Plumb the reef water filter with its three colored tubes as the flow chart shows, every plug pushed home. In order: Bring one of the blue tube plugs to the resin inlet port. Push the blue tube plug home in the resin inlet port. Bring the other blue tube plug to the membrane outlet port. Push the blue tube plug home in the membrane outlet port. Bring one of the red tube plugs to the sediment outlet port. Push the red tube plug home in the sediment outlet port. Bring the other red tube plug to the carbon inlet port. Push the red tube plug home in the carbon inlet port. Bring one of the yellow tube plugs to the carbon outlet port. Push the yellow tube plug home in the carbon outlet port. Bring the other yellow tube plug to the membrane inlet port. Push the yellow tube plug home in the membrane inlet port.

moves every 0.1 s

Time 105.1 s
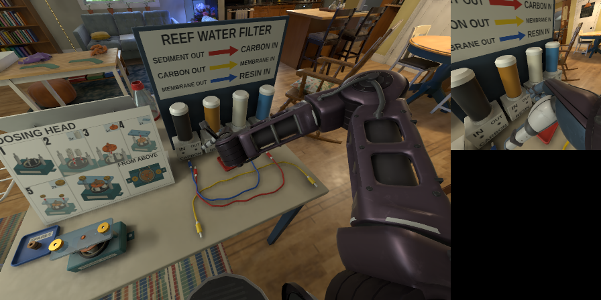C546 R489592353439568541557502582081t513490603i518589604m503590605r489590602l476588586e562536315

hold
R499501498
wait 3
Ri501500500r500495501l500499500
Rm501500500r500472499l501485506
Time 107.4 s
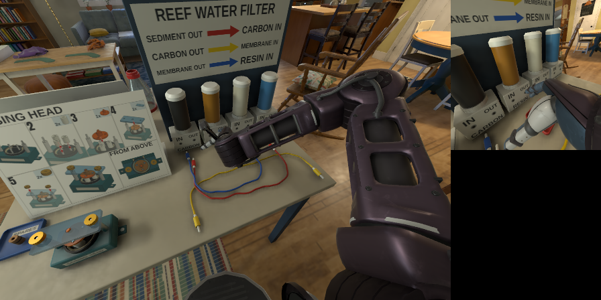C546 R489592352439568541557502582081t513489603i520589604m505590605r492534555l482533551e561536315

hold
hold
Rt505502501i498496501m498497500r500497497l501498497
Rt505515501i498493501m498484500r500498494l500499495
Rt504517501i499481503m498480500
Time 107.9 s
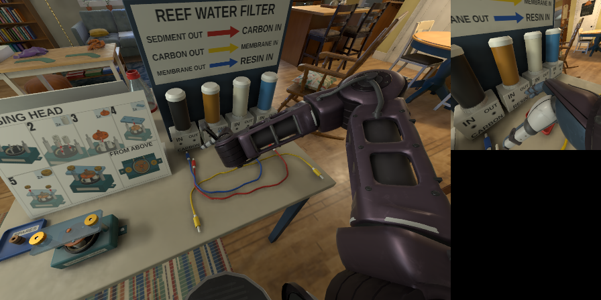C546 R489592352439568541557502582080t516493604i518585605m504585605r492532553l482532548e561536315

Ri501480502m498486502
Ri501482501m499483498
Rt500502500i500484500m500483497
Ri499485499m501483496
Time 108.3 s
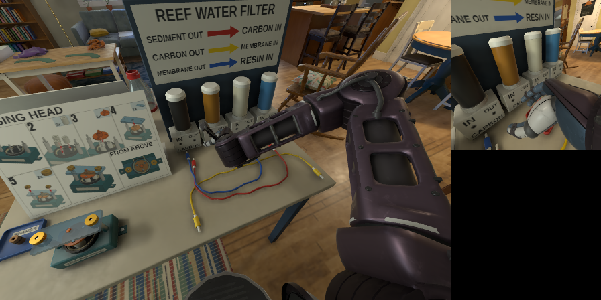C546 R489592352439568541557502582043t518507604i519563607m503562604r492531550l482532546e561536315

Ri499486498m501486497
Ri499486497m501487497
Rm501487496
Rm501489496
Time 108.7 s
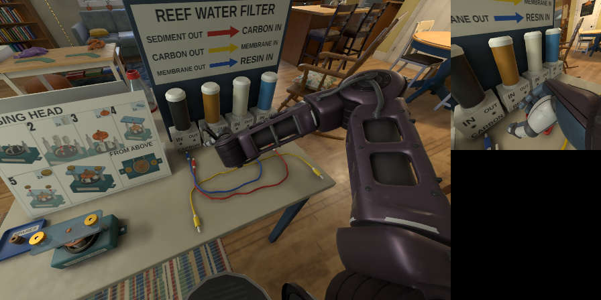C546 R489592352439568541557502582025t518507605i518546605m504545600r492531550l482532546e561536315

Rm500493497
Ri500499500
R494505500499501499500
R485511501496503497500e480500506
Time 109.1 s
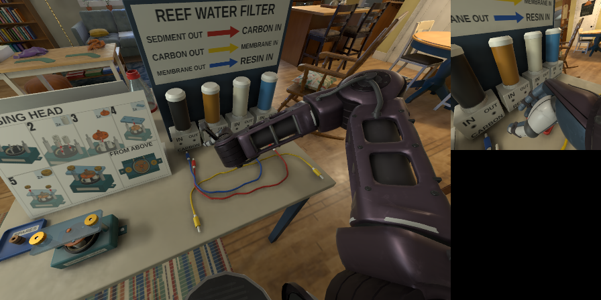C546 R488593353439568541558502582021t518507605i518544604m504538598r492531550l482532546e560536316

R475519502492505496500e462493508
R467524503489507494500e448488507
R464526504487508492500e442490504
R464526504487508492500
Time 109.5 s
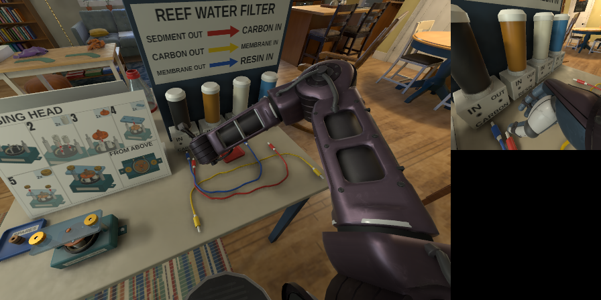C546 R476602354449578535565508576021t518507605i518543604m504538598r492531550l482532546e540533318

R468523502489506494500
R475519501494504497500
R485512500
R494506499500500500500
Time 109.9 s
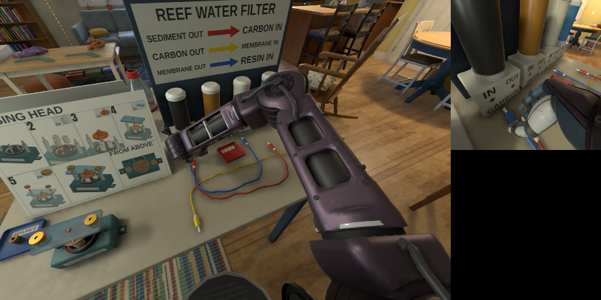C546 R466610355455584530570512570021t518507605i518543604m504538598r492531550l482532546e526538319

R498501499
hold
hold
hold
R498509506500499500500
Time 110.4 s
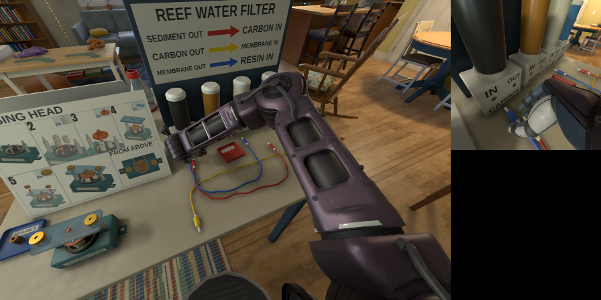C546 R466610355455584530570512570021t518507605i518543604m504538598r492531550l482532546e526539319

R497517512
R497522513500499501500
R498521509
R499518504
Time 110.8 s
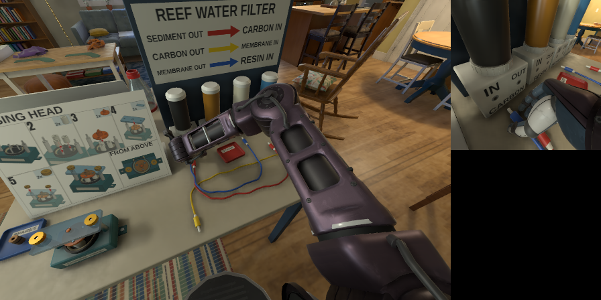C546 R465617360454584529569513571021t518507605i518543604m504538598r492531550l482532546e525545319

R500514500
R500509498
hold
Ri500501501
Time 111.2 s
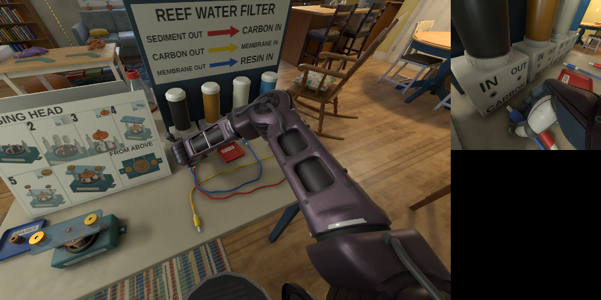C546 R465620361454583530569513571020t518507605i518543604m504537597r492531550l482532546e524547320

Ri499502501
Ri499503501m500500501
hold
Ri499504501
Rt498511501i500504501
Rt497508501i500505501
Rt497508501i501505501
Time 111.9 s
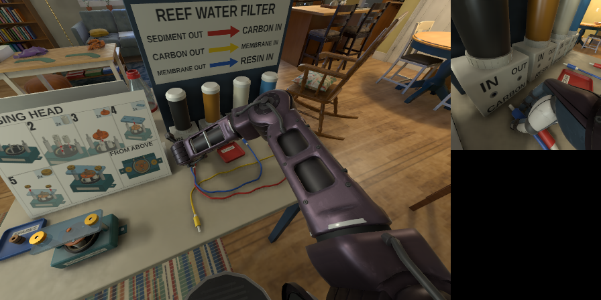C546 R465620361454583530569513571014t516514605i517544604m504536597r492531550l482532546e524547320

Rt499509501i502505502
Rt499509500i502502501
Rt498510500i501499501
Rt498514498i500498500
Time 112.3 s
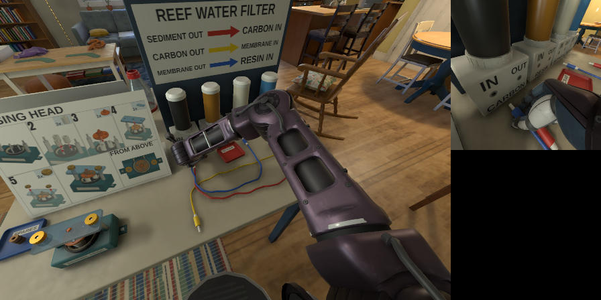C546 R465620361454584530569513571011t515517607i519544605m504537597r492531550l482532546e524547320

Rt499516497i498496499
Rt500516498
Rt501516497i498495498m500499500
Rt502516497i500497499
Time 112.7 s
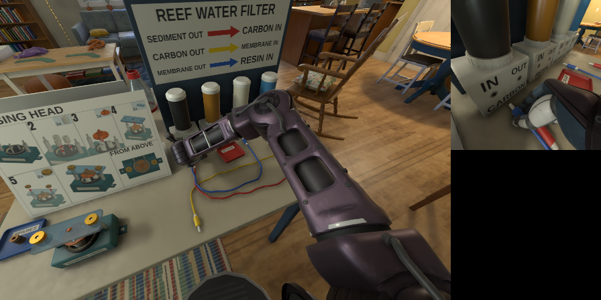C546 R465620361454583530569513571010t516519607i517544605m504538598r492531550l482532546e524547320

Rt503516497i500497499m500498499
Rt503517497
R500503498
R500496497
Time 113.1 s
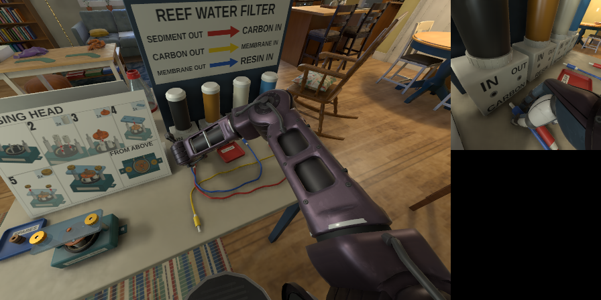C546 R465620360454584530569513571009t518520607i518546605m503538598r492531550l482532546e524547320

R501488496t501518496i500498499
R504481495500499499500t500518496i500495499
R509480493499498499500t499518495i499494498
R518485497498497499500t498519495
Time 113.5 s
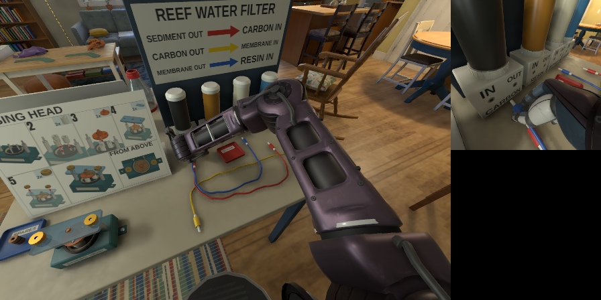C546 R468613358454584528568513572007t520525606i518549607m503540600r492531550l482532546e528542319

R528490504497496499500t497519495i499492497m501497498e531484500
R539495511496495498500t496519494e538487499
R544497514495495498500e546495498
R540499515e544503497
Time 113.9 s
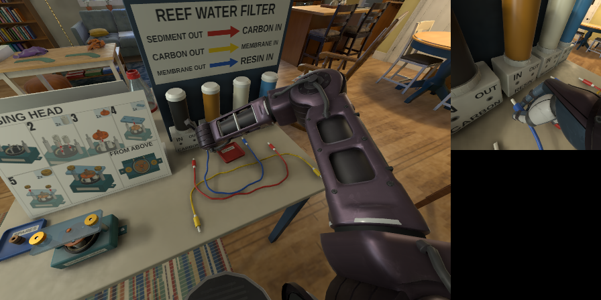C546 R484611363454587520563516576007t519527606i518551607m503542601r492531550l482532546e542538319

R531500514498498499500e532505497
R516500512
R504499511
R498500507
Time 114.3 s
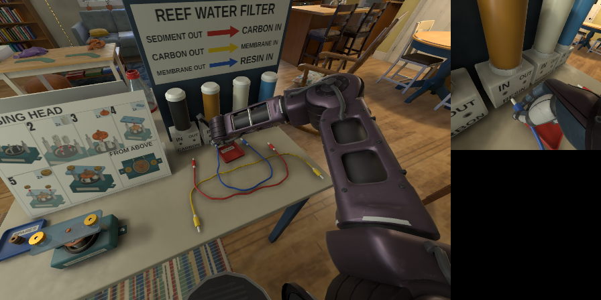C546 R490611368455587518563516576007t519528606i518551607m503543601r492531550l482532546e550539318

hold
hold
hold
hold
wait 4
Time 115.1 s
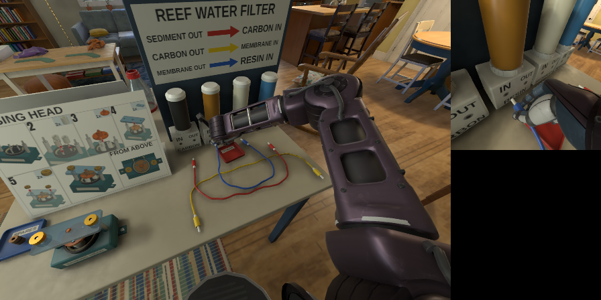C546 R490611369455587519563516576007t519528606i518551607m503543601r492531550l482532546e550539319

R497501501503498501500
R495502503506496502500
R496502504505497502500
R497501503
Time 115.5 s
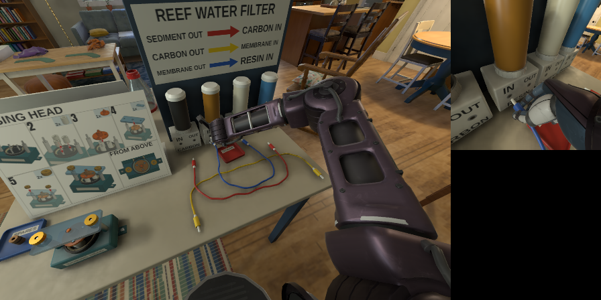C546 R488611370452585522560513579007t519528606i518551607m503543601r492531550l482532546e550541319

hold
hold
R499501499
hold
hold
R500500499
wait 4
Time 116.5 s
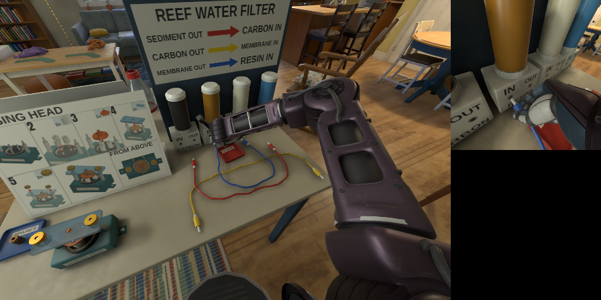C546 R488611371452585522559513579007t519528606i518551607m503543601r492531550l482532546e550541319

hold
R499500500
R499501501
R498501501
R498501502
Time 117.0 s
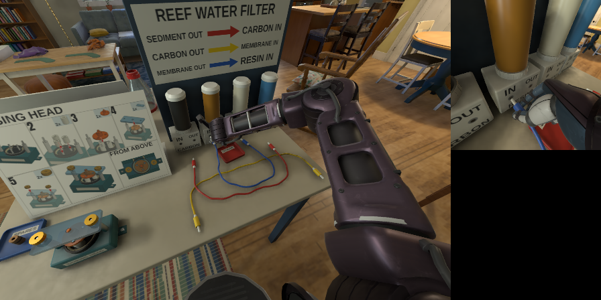C546 R488611371452585522559513579007t519528606i518551607m503543601r492531550l482532546e549541319

R498500502
R498500502
hold
R499500501
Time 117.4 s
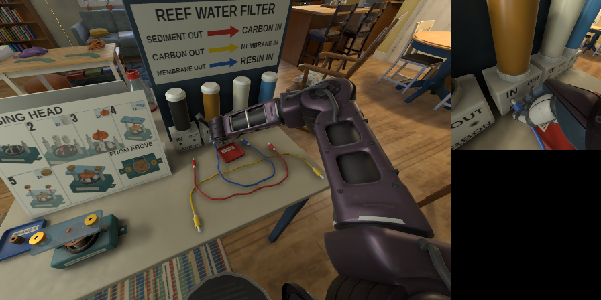C546 R487611373452585522559513579007t519528606i518551607m503543601r492531550l482532546e548541319

hold
hold
R499501499
hold
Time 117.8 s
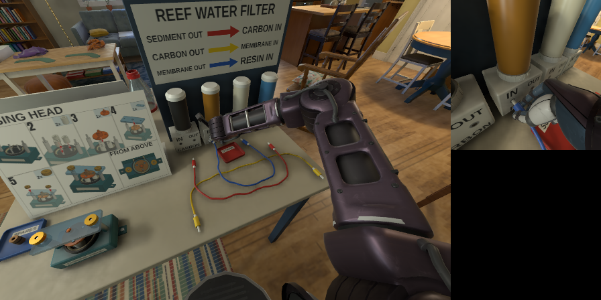C546 R487611373452585522559513579007t519528606i518551607m503543601r492531550l482532546e548542319

hold
hold
R498500501
R498500502
R497500503
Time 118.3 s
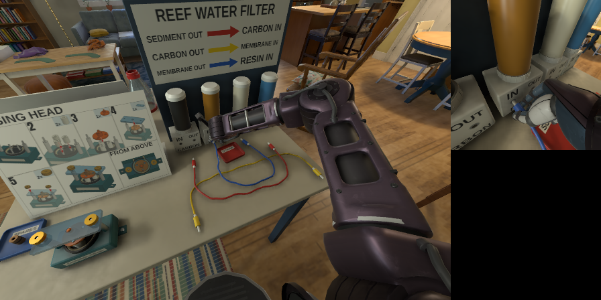C546 R487611374452585522560513579007t519527606i518551607m503543601r492531550l482532546e548542319

R496501503
R496500503
R496500503
hold
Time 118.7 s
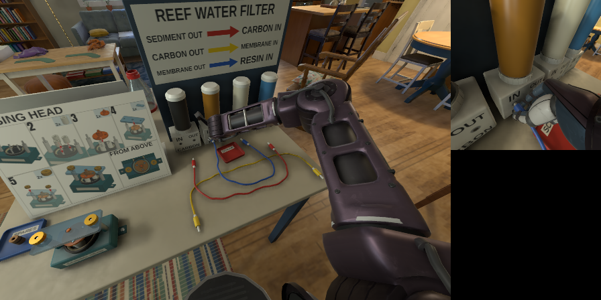C546 R486611375452585522560513579007t519527606i517551607m503542600r492531550l482532546e547542320

hold
R498501500
hold
hold
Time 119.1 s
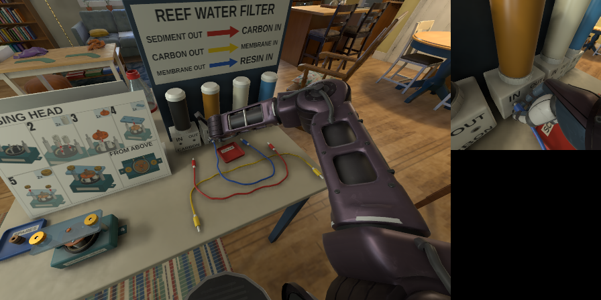C546 R486611375452585522560513579007t519527606i517551607m503542600r492531550l482532546e547542320

R498500499t499503500i500495499m500497499
R497500497t499500500i500499500m500499500
Rt500498500i500502500m500502500
R496501497t499497499i499504499m500505500
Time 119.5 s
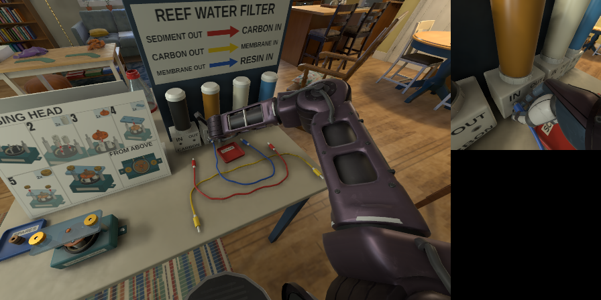C546 R486611374452585522560513579010t520525606i517552607m503543601r492531550l482532546e547542319

R495501497t497493499i500508499m499511502r500500501l500500501
R496501497t495494499i501507499m500515504l500500503
R499500494502502496500t495498499i503505499m502515504r500501504
R503500491503505492500i503501498m503505502r500501503
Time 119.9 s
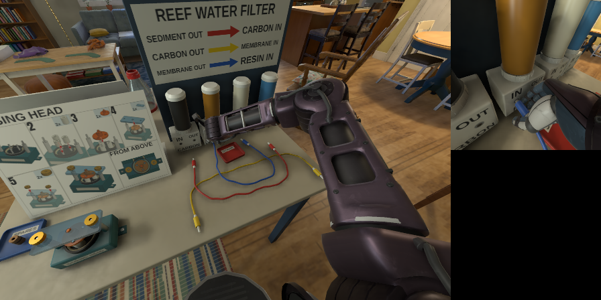C546 R485611373455586524561510578027t515520605i519560605m503559605r492532552l482532548e546542319

R504499490504506490500t498502500i502498500m502499501l501501502
R503499491504505491500i501497500
R502500494503503494500t499501500r500501501
Rm501499500
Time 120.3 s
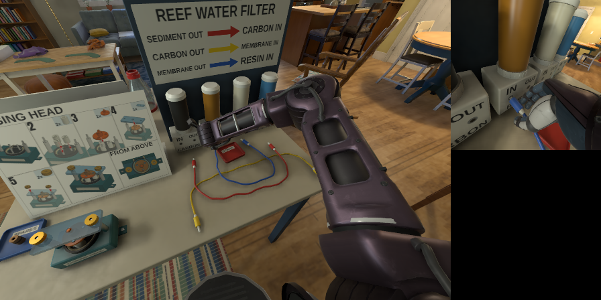C546 R487611371466589530567500575023t513522605i520557605m505557605r492533554l482533550e542540320

Rr500501501
hold
Rr500501501
Rt500505500i500496500m500495500
R499500498
Ri500496500m500495500
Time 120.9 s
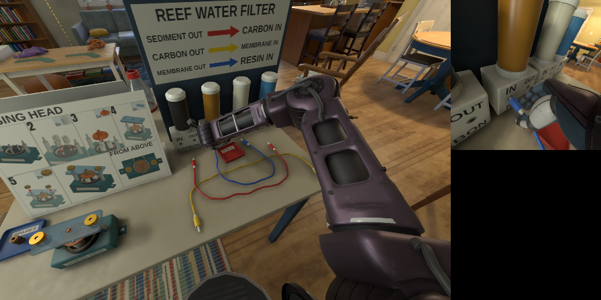C546 R487611371466589530567500575016t513525605i520555605m506553605r492534555l482533550e541540320

Rt499505500i500499500m500495500
Rt499505500i499500500m500495500
Rt499500500m500495500
Rm500495500
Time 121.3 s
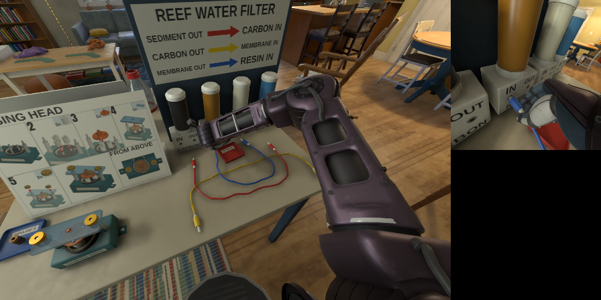C546 R487611370466589530567500575011t512528605i520555606m506547605r492534555l482533550e541540320

Ri500499500m500495500
Rm500495500
Rm500494500
Rt501503499i500498499m500499499
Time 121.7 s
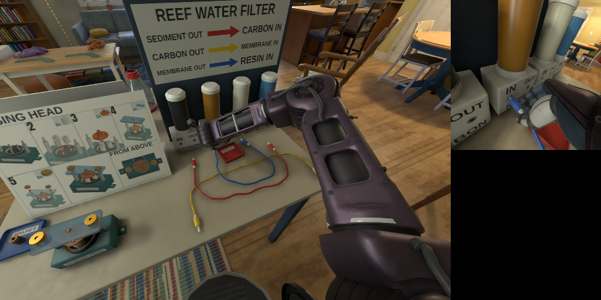C546 R487611370466589530567500575010t512526605i520555606m506542606r492534555l482533550e541540320

Rt501510497i500495498m499496497r500500499l500500499
Rt501513496i499493498m499495496r500500497l500500498
Rt501514496m499494497
Rt501515495i499492498m499493497l501500498
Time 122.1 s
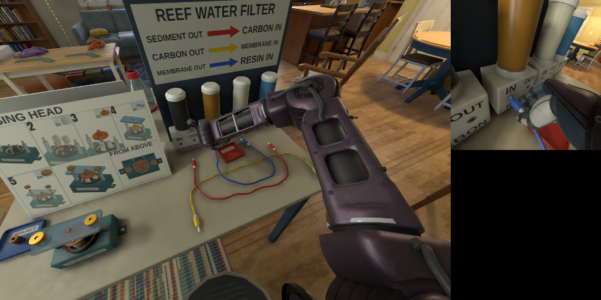C546 R487611370466589530567500575006t513529604i520554605m506541605r492534553l482533548e541540320

Rt502516495r500500498l501500498
R499501500t502516494i499491498m499493496r500500498
Rt502518493i499490497m499492495r500500498l500500498
R498500500500500500500t502520492i498489497m499491495r500500498l500500498
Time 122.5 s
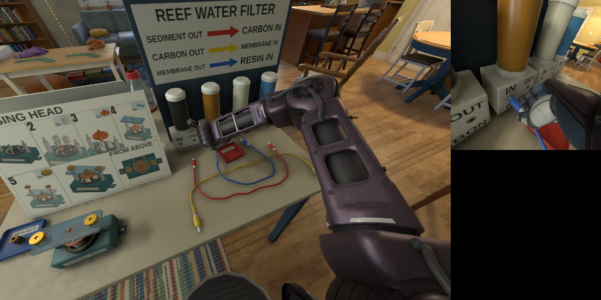C546 R487611371466589530567500575004t513530604i520553605m505541605r492534551l483533546e541540320

R498500501t502522491i498488496m499491494r500500498
R497500502r500500498l500501498
R496501503m499491495
R496501504r499501499
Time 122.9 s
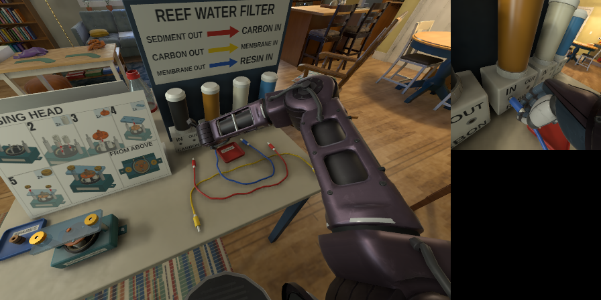C546 R487611371466589530567500574003t512530604i519552605m505540604r492534549l482534544e540541320

R496501505
R495500506
R494500507
R494500507r500501499l500501499
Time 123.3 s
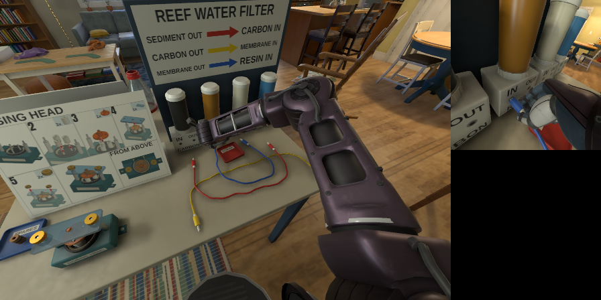C545 R486611373467589530567500574003t512529604i519551605m505538604r491534548l482534544e539541321

R494501506
R495500505
R494500506
hold
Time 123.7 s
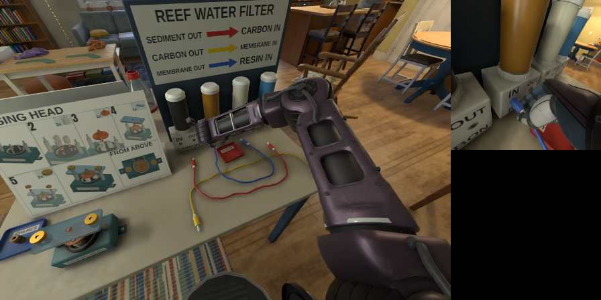C545 R486611374467589530567500574002t512529604i519551604m505538603r491535547l482535543e538542321

hold
hold
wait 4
R496499503r500501500
R497500501t502516494i500495499m500500499r500500501l500500501
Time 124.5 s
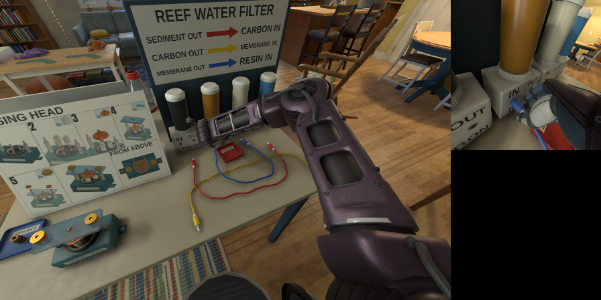C545 R486612374467589530567500574002t512529604i519551604m505537603r492535547l482535543e538542321

R498500499t501503498i501502500m501512501r500499503l501499505
R499500498t501493500i501506501m501518502r500498506l500499504
R500500498t500491500i501506500m500519502r500499504l501498506
Rt501490501i501505501m499515502
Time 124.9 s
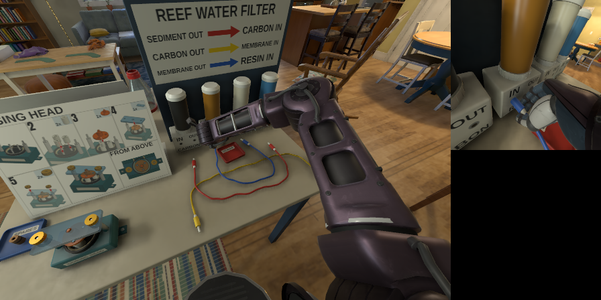C546 R487612373466589530567500574017t513525604i520556605m506553605r492534552l482533547e540541320

R501500496t500495500m499506500r500500502
R501498496t500499500i500501500m500501500l500500501
R502490495i500499500r500500502
R505481494r500500502
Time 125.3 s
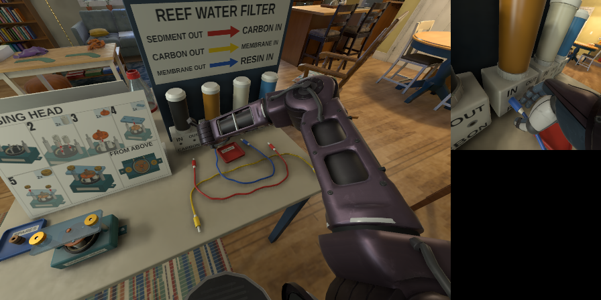C546 R487610371466589530567500575025t513520604i520558605m505558605r492534554l482533550e541540319

R512480494499498501500e520483495
R521486497499495502500e530485493
R533497503498492504500e545500492
R543506508498490505500e558512488
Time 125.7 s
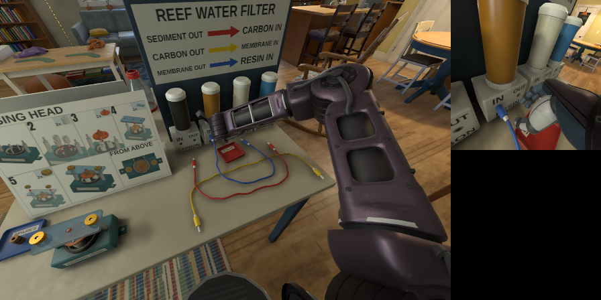C546 R494604371463589528563502578025t513521604i520558606m505558605r492534555l482533550e553536317

R550512511497488506500e563522483
R553514511497486507500e561523478
R552513511498487506500e550518477
R547512510499489505500e538515479
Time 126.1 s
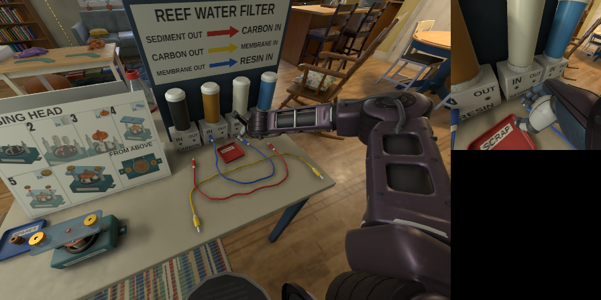C546 R516609376450585515546511588024t513521604i520558606m506558605r492534556l482533550e576544309

R536510507499493503500e526513484
R525506505e515507490
R512503502e506503496
R503501500500500500500e501499499
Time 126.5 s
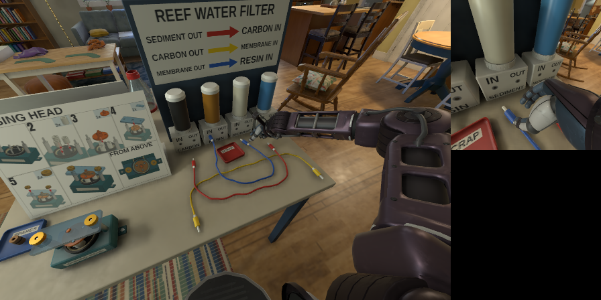C546 R527612378447584511540513591024t513521604i520558606m506558605r492534556l482533550e583548305

R499501498
hold
hold
Rt505486500i498496500m498495501r500499496l500500497
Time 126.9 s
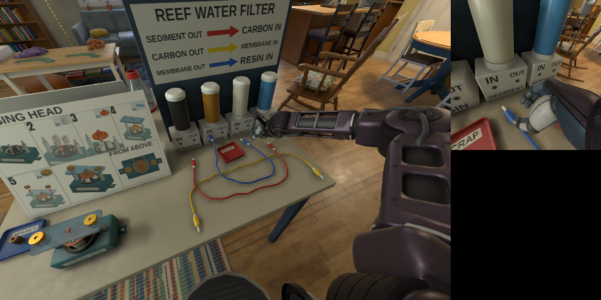C546 R528612378447584511540513591025t513521604i520558606m505558605r492534555l482533550e583547305

Rm498492497
Ri499496500m498491496l500499497
Ri500496500m500491496r500499497l501499498
Ri500496500m500493497r500499497
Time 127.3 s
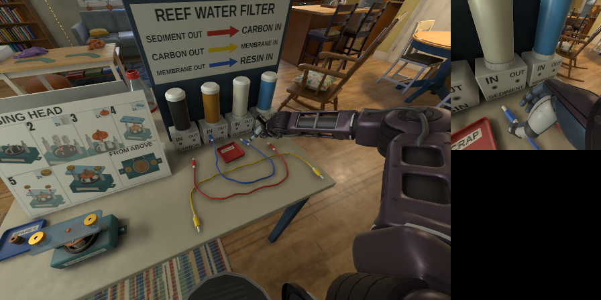C546 R528612378447584511540513591030t517507604i519553606m504547601r492532551l482532546e583547305

Ri499496500m500494498
Ri499495499m500494497
Ri499494499m500494498
Ri500494499m501495498
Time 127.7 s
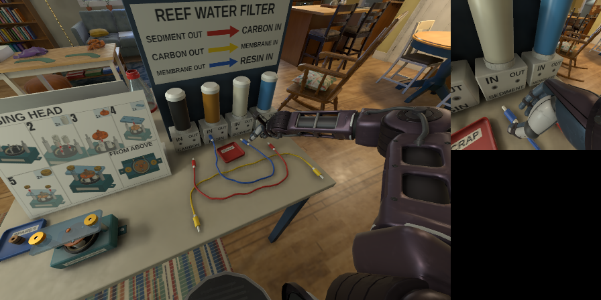C546 R528612378447584511540513591024t517507604i518546605m504540598r492532549l483532546e583547305

Ri500496499
hold
hold
R495506503
